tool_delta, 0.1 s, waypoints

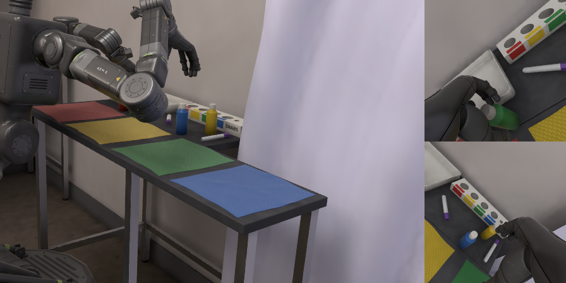R -96 237 1506, 0 100 0, 64 0 77, 96, tips 15 -12 123, 21 106 124, 4 106 125, -13 107 122, -28 104 102. L -252 374 1791, 0 100 0, -76 0 -65, 48, tips 15 -14 124, 24 -77 125, 6 -78 125, -10 -40 66, -22 -39 60. Base. Camera 445, 2 28 96, 100 -7 0

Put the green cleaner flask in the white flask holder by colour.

R500500500500500500500 L500500500501500499487t500494500i500508500m500508500r500500500l501499500
